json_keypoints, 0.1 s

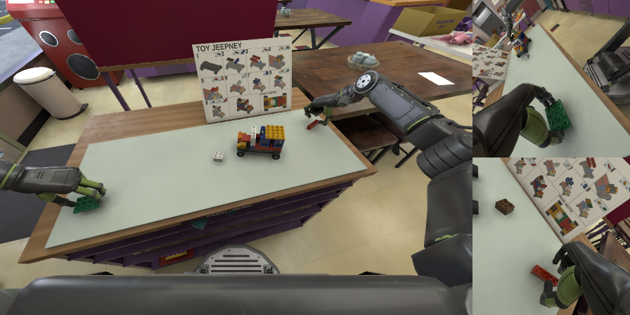R 638 -335 36, -1 -1 -100, 77 64 -1, 22, tips 17 21 107, 17 72 108, 6 44 74, -10 41 66, -21 39 60. L 279 437 41, 0 0 -100, -30 95 0, 57, tips 15 -11 124, 24 -83 126, 6 -83 125, -10 -41 59, -22 -41 54. Base. Head 0 52. Camera 96 1 475, 62 0 -79, 0 -100 0
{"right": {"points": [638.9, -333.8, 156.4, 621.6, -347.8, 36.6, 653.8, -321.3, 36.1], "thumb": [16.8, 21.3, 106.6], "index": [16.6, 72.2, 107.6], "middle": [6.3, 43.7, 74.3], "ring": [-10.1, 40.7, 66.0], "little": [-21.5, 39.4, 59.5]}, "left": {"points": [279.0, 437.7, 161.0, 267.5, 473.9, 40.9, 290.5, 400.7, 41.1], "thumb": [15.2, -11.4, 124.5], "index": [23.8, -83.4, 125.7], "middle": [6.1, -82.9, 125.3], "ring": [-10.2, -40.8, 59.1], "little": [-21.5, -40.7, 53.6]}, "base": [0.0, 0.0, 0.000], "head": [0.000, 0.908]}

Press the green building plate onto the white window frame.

{"right": {"points": [639.2, -334.2, 156.0, 621.8, -348.2, 36.3, 654.2, -321.5, 35.8], "thumb": [16.7, 21.1, 106.6], "index": [17.1, 72.0, 107.3], "middle": [6.3, 43.8, 74.4], "little": [-21.2, 39.5, 59.5]}, "left": {"points": [288.3, 416.8, 164.8, 277.8, 445.3, 44.7, 298.9, 387.3, 45.0], "thumb": [15.9, -18.6, 123.6], "index": [23.8, -79.4, 124.8], "middle": [6.1, -78.5, 124.8], "ring": [-10.5, -41.1, 59.0], "little": [-21.1, -40.8, 53.4]}}
